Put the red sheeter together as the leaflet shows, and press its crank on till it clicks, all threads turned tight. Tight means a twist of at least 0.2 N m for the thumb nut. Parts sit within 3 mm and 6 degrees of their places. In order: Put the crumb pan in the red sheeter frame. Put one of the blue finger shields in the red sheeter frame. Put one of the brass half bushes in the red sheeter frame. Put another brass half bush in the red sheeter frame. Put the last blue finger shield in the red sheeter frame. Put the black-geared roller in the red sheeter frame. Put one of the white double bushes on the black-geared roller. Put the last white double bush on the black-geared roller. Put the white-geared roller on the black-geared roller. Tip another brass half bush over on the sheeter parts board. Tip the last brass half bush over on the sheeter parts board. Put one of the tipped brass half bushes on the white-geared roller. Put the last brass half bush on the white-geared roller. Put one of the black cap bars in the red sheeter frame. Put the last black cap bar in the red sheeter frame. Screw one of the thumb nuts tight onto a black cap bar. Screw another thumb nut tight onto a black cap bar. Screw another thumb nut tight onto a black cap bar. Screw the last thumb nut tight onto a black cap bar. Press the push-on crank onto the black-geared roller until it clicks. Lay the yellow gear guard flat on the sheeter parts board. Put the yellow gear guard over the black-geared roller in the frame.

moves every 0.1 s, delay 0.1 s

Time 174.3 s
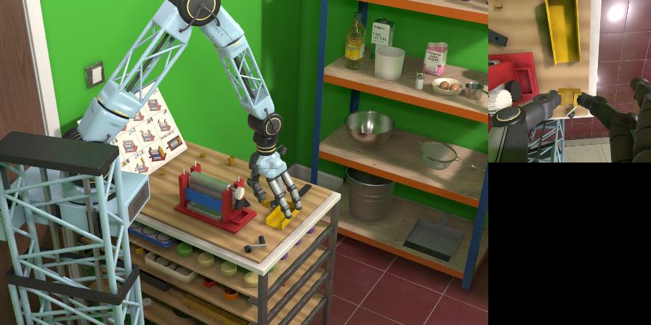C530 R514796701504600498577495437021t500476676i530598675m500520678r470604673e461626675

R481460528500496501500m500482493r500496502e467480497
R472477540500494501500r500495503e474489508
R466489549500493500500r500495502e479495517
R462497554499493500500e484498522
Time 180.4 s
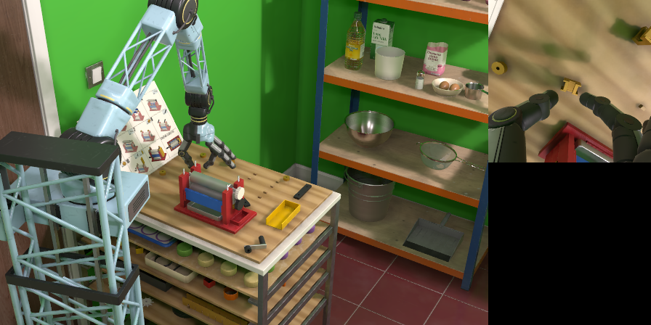C530 R453814785495600503600505505030t500471675i530625657m500525677r470624657e445647723

R505500498508471509500t500505499i500498502m500494499r500498502e553514468
R504501498509471508500t500498501i500503497m500506502r500502498e553519467
R504501499510471508500r500501499
R504501498511470508500t500498501
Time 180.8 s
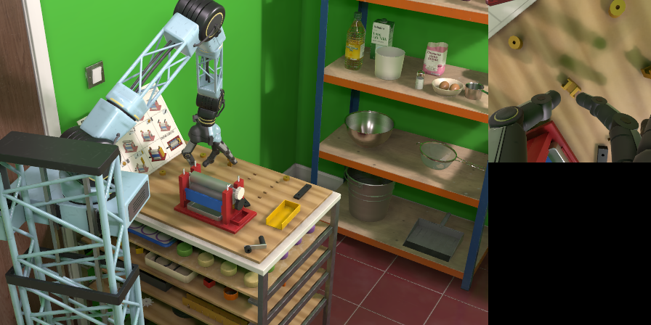C530 R454814784482598509588512545025t500474675i530623658m500522677r470623658e464651712

R505501498513469507500
R504502498515469507500i500501500
R504504498516469507500
R505507498516470506500
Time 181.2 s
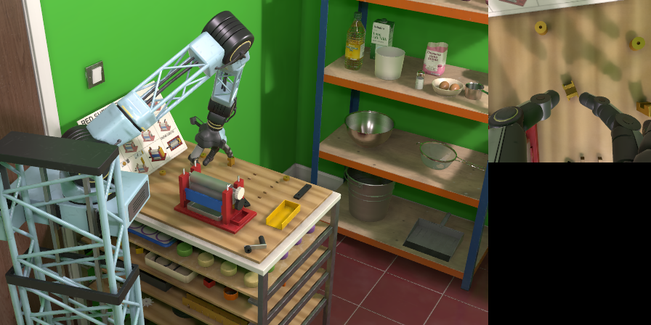C530 R456814784468593516559507580030t500472676i530626656m500525678r470625657e484662697

R504511499515475505500
R501511499512482504500
R501507500506491502500
R500502500
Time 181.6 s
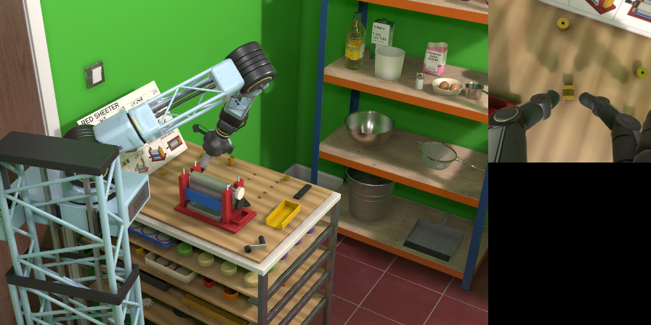C530 R457818784457588520531493595030t500472676i530625657m500525678r470625657e500679684

hold
hold
R501509500501500500500
R501518501
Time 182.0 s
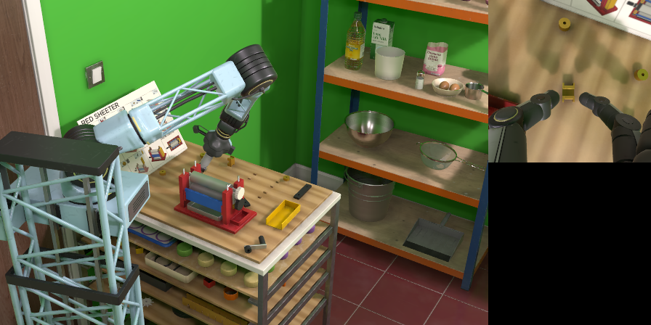C530 R457818784457588520530493595030t500472676i530625657m500525678r470625657e500681683

R501521500
R500517500
R500510500
R500504500
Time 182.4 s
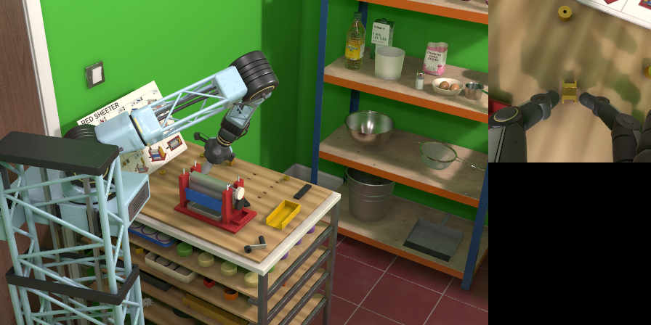C530 R457825784456588521530493595030t500472676i530625657m500525678r470625657e502686685

hold
hold
R500501500t500503500m500496500
Rt500504500m500495500
Rt500504500m500495500
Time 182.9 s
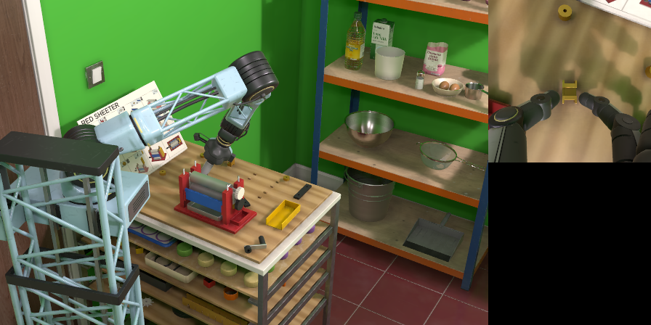C530 R457825784456588520530493595027t500473676i530625657m500524678r470625657e502686685

Rt500505500m500495500
Rm500495500
Rt500505500m500499500
Rt500502499m500495498r500499501
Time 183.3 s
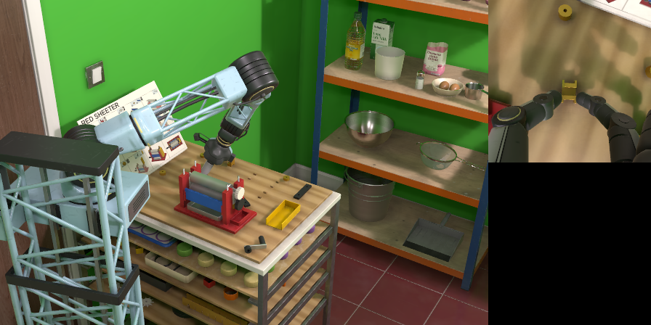C530 R457825784456588520530493595020t500476676i530625657m500520679r470625657e502686685

Rt500506497i500496503m500488495r500494505
Rt500510496i500492507m500482493r500493506
Rt500511496i500492506m500483493r500492506
Ri500492506r500492506
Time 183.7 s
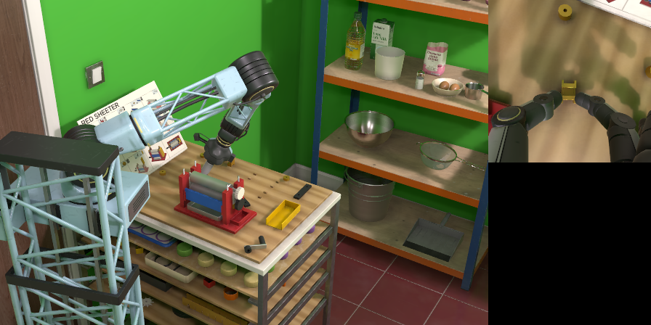C530 R457826784456588520530493595018t500477675i530620661m500518678r470619661e502686685

Ri500492506r500492506
Ri500492505r500492505
Ri500492505r500492505
Ri500492505r500492505
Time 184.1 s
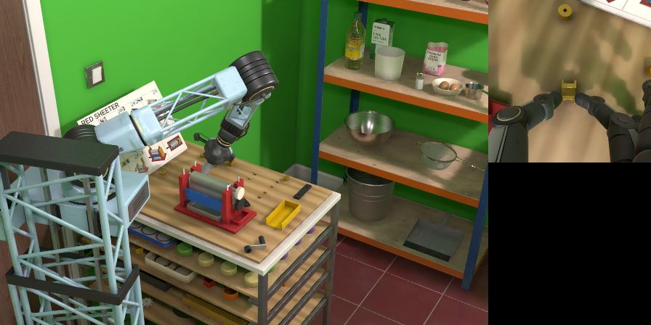C530 R457826784456588521530493595018t500477675i530610669m500518678r470609668e502686685

Ri500492505r500492505
Ri500492505r500492505
R500499500r500492504
R500493500500501499500
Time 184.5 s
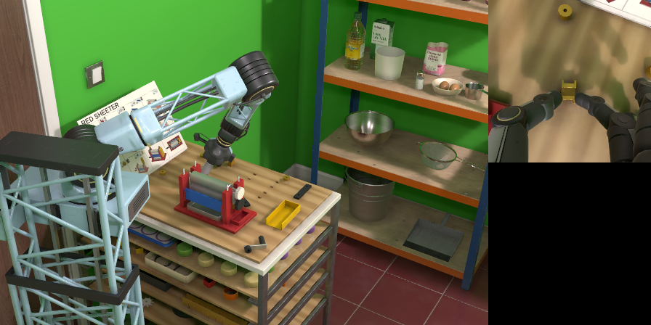C530 R457826784456588521530493595018t500477675i530600674m500518678r470600674e502686685

R500485500499501498500t500510497m500487495
R500476500495502492500t500506498m500492497r500497501e482465511
R499474499491503486500m500493498r500498501e470454522
R498479500487504481500m500491497e457449537
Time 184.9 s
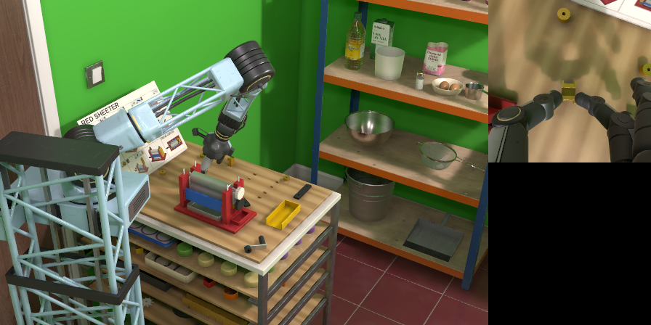C530 R458819783463591518532494595018t500477675i530599675m500518678r470595676e499679686

R498487499486505478500t500508498m500488496e450454545
R498490499485505476500t500509497m500485494e448463548
R499494499485506474500t500510497m500484494e450476548
R499497499485506472500t500511496m500483493e455490549
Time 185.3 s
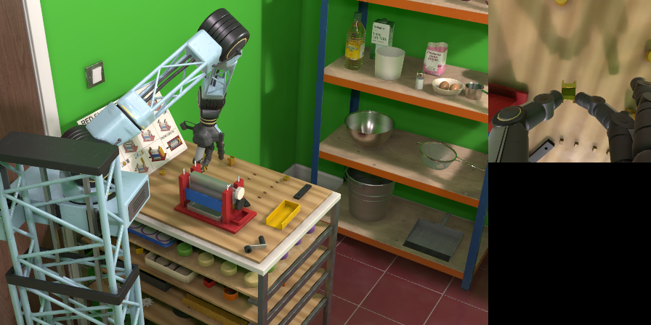C530 R458814782492600502538501593018t500477675i530599675m500518678r470594677e481662701

R499499500485506470500e462504548
R498501500485506469500e468518549
R498504500485507467500e472532551
R498506499486506466500e473543553
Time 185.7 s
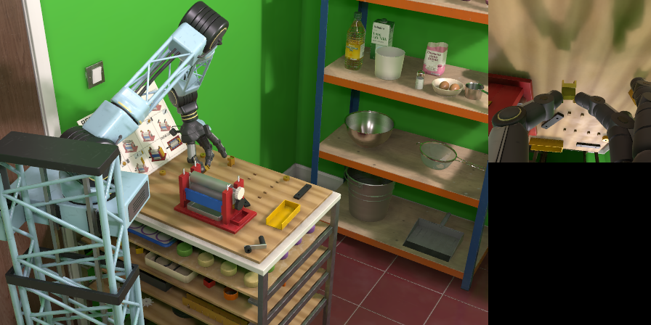C530 R458814781530594481547502588017t500477675i530599675m500518678r470594677e466662719

R499509500487505468500e468546553
R499512499489504471500e461542550
R499509499492503480500e468529535
hold
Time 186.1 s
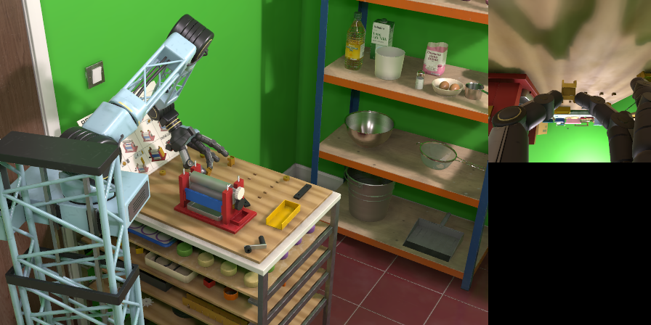C530 R459818781562570465553495584017t500477675i530599675m500518678r470594677e455678738

R500499499499500497500
hold
R499501500
hold
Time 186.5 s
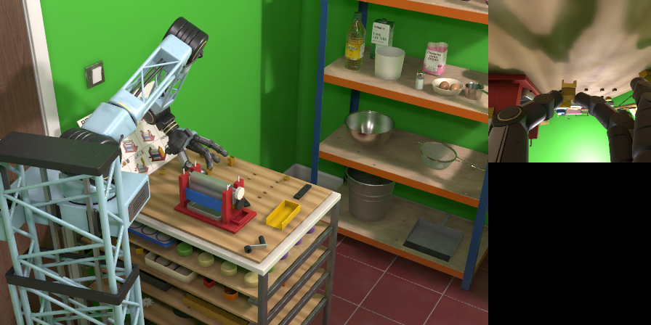C530 R458818781565567464553494584017t500477675i530599675m500518678r470594677e450681743

R502500499
R502500499
hold
hold
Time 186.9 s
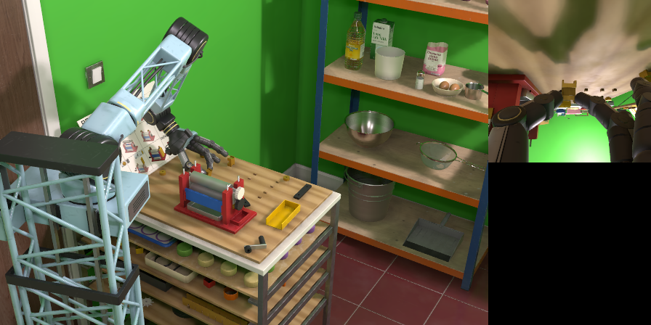C530 R459818780565567463553494584017t500477675i530599675m500518678r470594677e450681743

R500505499
R500510499
R500514500
R500512501
R500508500
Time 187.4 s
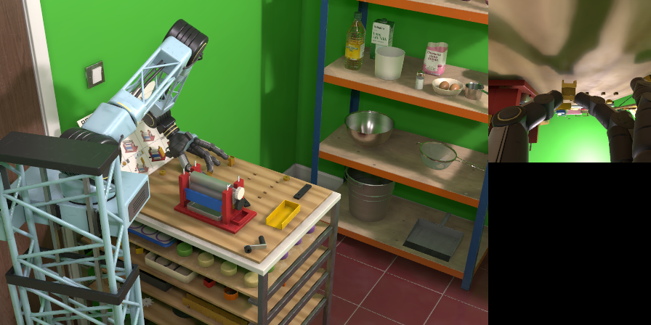C530 R459822780565567463554494584017t500477675i530599675m500518678r470594677e450684744

hold
R500502499
hold
hold
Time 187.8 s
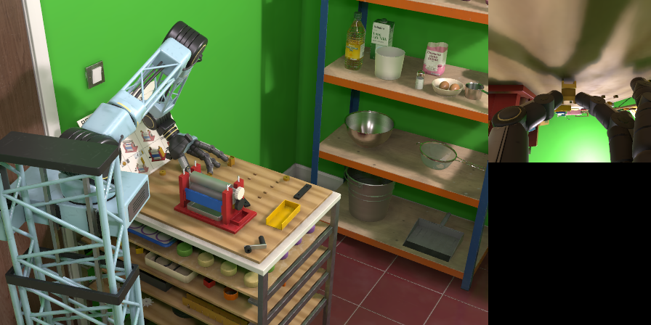C530 R459823780565567463553494584017t500478675i530599675m500518678r470594677e450685745

Rt500505498m500491497
Rt500499500m500499500
Rm500501500
Rt500499500
Rt500499500
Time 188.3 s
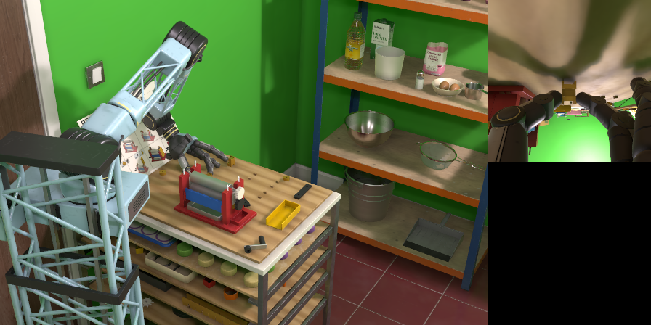C530 R459823780565567463553494584020t500476675i530599675m500520678r470594677e450685745

Rt500499500m500501500
Rt500495500i500502499m500505500r500502499
Rt500492500i500514492m500509499r500516492
Ri500515491m500507500r500517491
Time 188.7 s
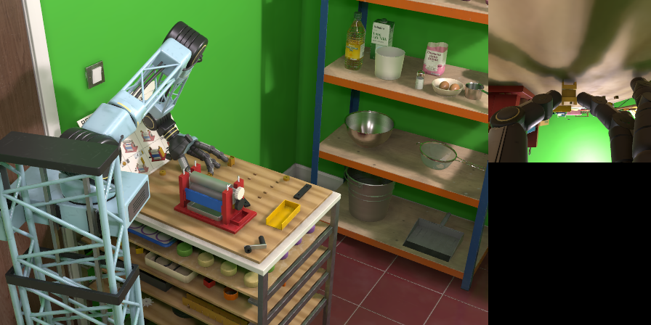C530 R459824780565567463553494584024t500475675i530599675m500522678r470594676e450685745

Rt500497501i500513492r500516490
Ri500507495r500513491
Ri500505496r500513490
Ri500507494r500510492
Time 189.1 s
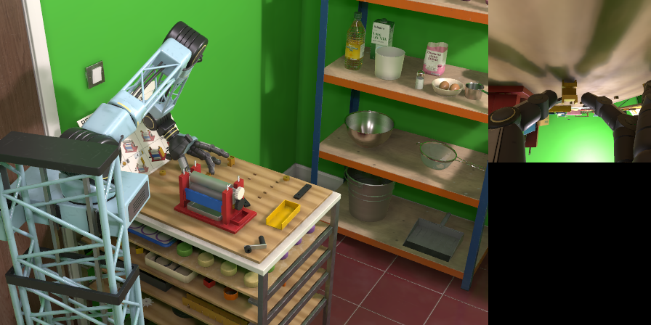C530 R459824780565567463553494584036t500469676i530614666m500528678r470614666e450685745

Rr500505495
Rr500504496
Ri500505496r500504496
hold
Ri500505496
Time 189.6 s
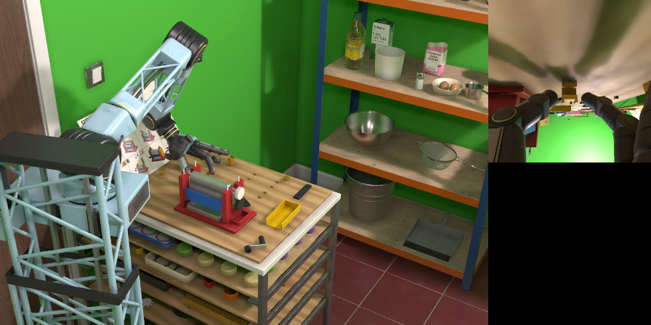C530 R459824780565567463553494584036t500469676i530618663m500529678r470621660e450685745

Ri500505495
hold
R500499501i500504496
hold
hold
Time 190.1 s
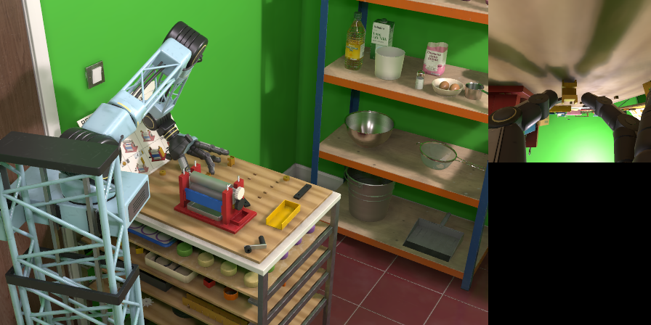C530 R459824780565567463553494584036t500469676i530620661m500529678r470621660e450685745

hold
Ri500505496
Re487493505
Ri500503497e477488508
Re472486509
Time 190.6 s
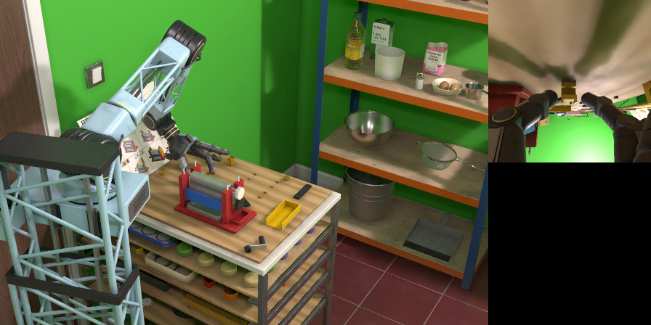C530 R459824780565567463553494584036t500469676i530625657m500529678r470621660e448684745

R499500500e473487508
Re472488508
Re472489508
Re472490507
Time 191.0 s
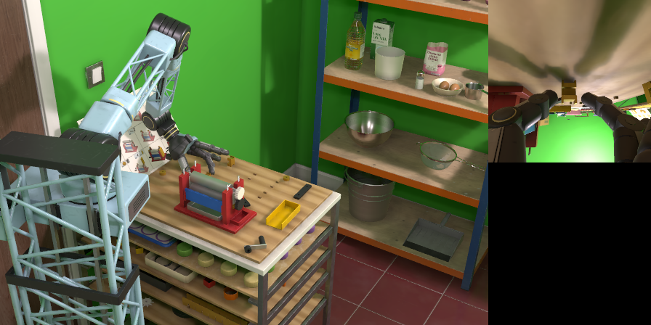C530 R459824780565567463553494584036t500469676i530625657m500529678r470621660e437679749

Re474491506
Re472492506
Re475493505
hold
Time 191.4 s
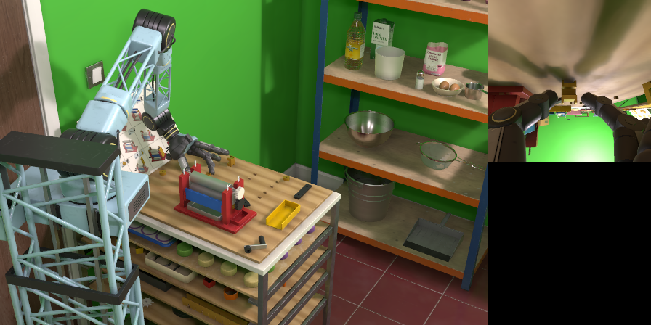C530 R459824780565567463553494584036t500469676i530625657m500529678r470621660e426676751

R500499500
hold
hold
hold
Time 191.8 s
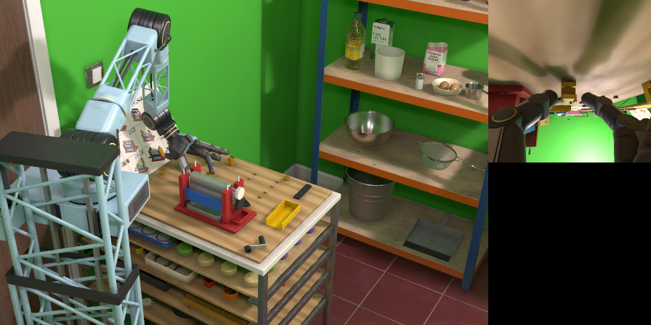C530 R459823780565567463553494584036t500469676i530625657m500529678r470621660e422675752

R500492500m500499500
R501483500500500501500
R503474502503500504500
R506472504506500508500
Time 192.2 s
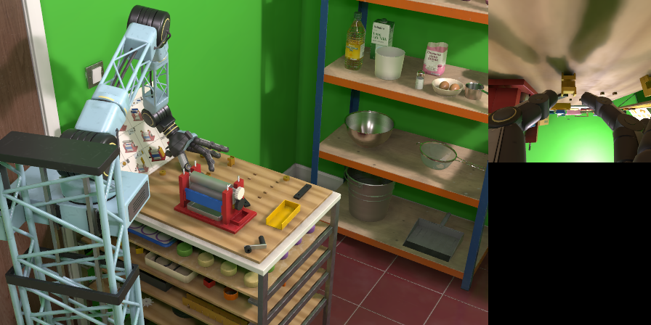C530 R459819781564567464553495585035t500469676i530625657m500528678r470621660e422672751

R511476508510500514500
R515483510513500520500e534463464
R518490513517499525500e536464460
R520495515520499528500e536469459
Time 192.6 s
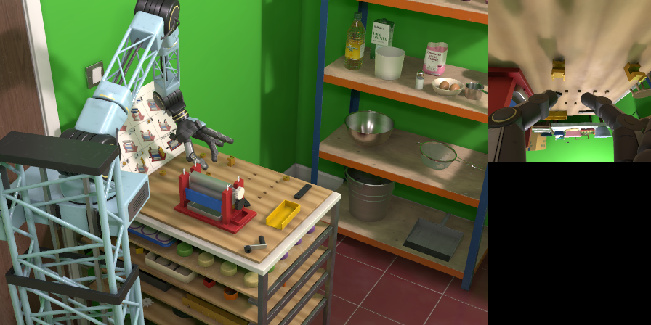C530 R463811784548584475554494584035t500469676i530625657m500528678r470621660e431658740

R519497516520499528500e539479461
R518498514517500524500r500505496e541489466
R517500512515500521500e545498468
R515501511514500519500r500503497e549505467
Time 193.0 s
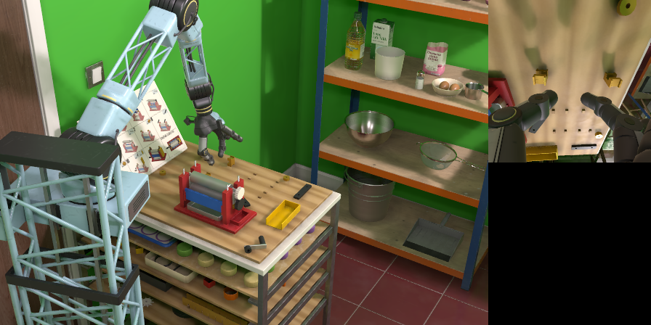C530 R469810791517599497555493583035t500469676i530625657m500528678r470623658e445649726

R515501509514499519500e553511465
R514500510513499519500e555517463
R514501510513500519500e557523461
R513502510514500519500e557530460
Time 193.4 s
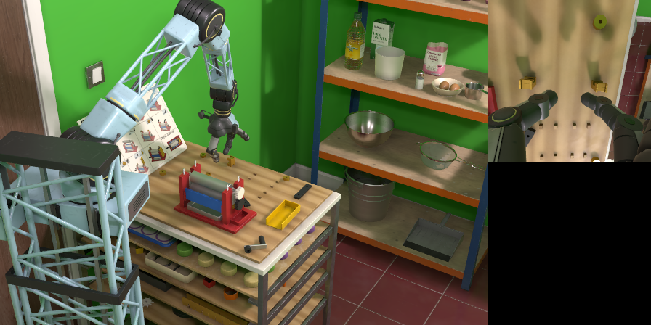C530 R474810795492599514556493583035t500469676i530625657m500528678r470625657e464653713

R514502511515500520500e558537458
R514502511515499521500e557545458
R515503512516499522500e554552460
R516505513517499523500e549560464
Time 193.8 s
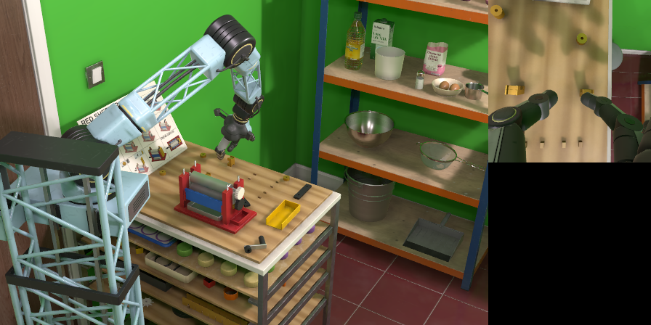C530 R479810800467589531557493582035t500469676i530625657m500528678r470625657e485665699

R517507514517500525500e543567470
R515509513516500523500e535568476
R512512511514500518500e527563481
R507511506509500512500
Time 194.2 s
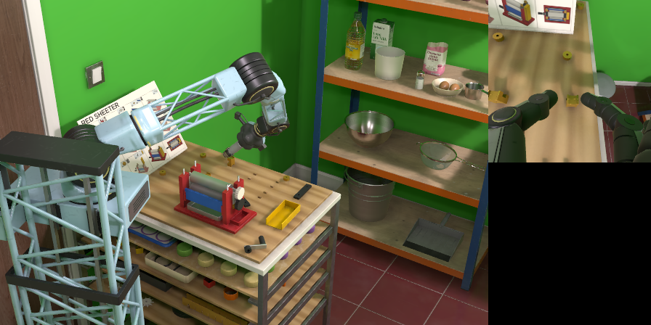C530 R485812806442567547558494581035t500469676i530625657m500528678r470625657e501689688

hold
hold
hold
hold
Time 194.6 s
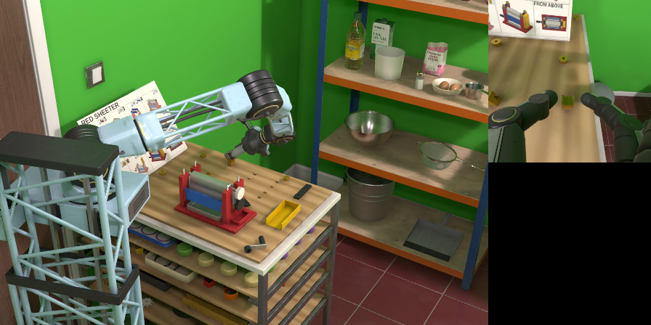C530 R486814807438560550559494581035t500469676i530625657m500528678r470625657e506700685

R500510501
R499519502
R499523501
R499518501
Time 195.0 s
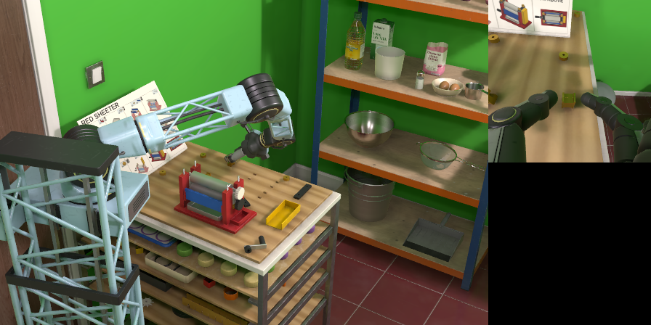C530 R486819807438560550559494581035t500469676i530625657m500528678r470625657e506703686

R500510500
R500504500500501500500
hold
hold
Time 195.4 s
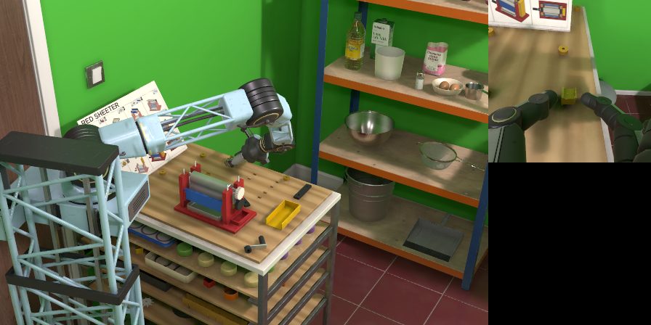C530 R486823807438560551559494580035t500469676i530625657m500528678r470625657e506707686

hold
Rt500504500m500497500
R499499500t500507500m500493500
Rt500510500m500490500
R500499500t500502499m500498499
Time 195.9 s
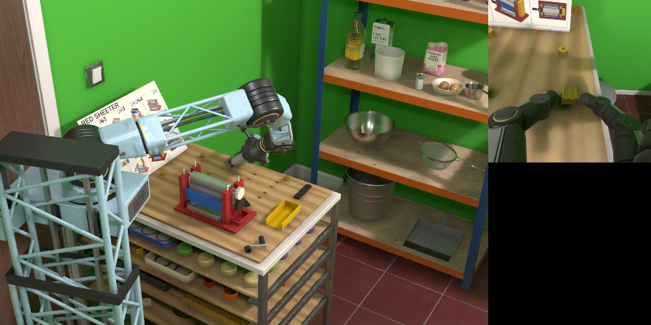C530 R486823807438560551559494580030t500472676i530625657m500525678r470625657e506707686

Rt500506498i500496503m500492497r500497503
Rt500509497i500493506m500486495r500493506
Rt500512496i500493506m500483494r500493506
Ri500492506r500492506
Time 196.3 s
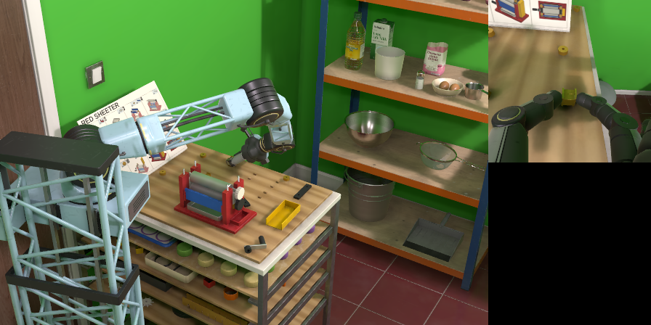C530 R486823807438560551559494580019t500477675i530622659m500519677r470623659e506707686

Ri500492506r500492506
Ri500492506r500492506
Ri500492505r500492505
Ri500492505r500492505
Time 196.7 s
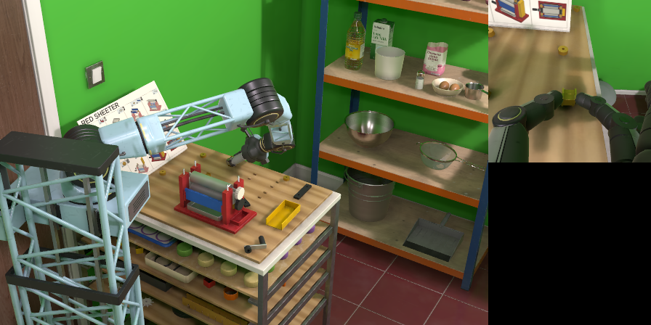C530 R486823807438560551559494580018t500478675i530612667m500519677r470613666e506707686

Ri500492505r500492505
Ri500492505r500492505
Ri500492504r500492504
hold
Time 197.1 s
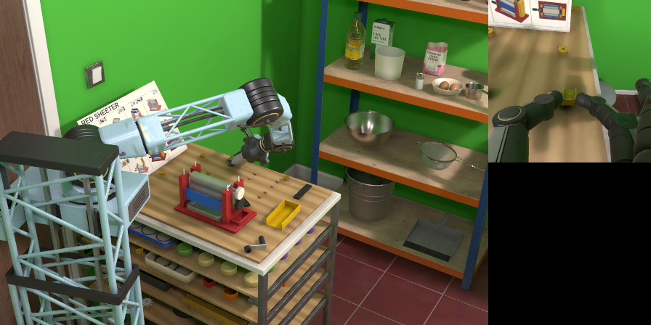C530 R486823807438560551559494580018t500478675i530603673m500519677r470603673e506707686

hold
R500493500i500497501r500496501
R500484500
R500471500
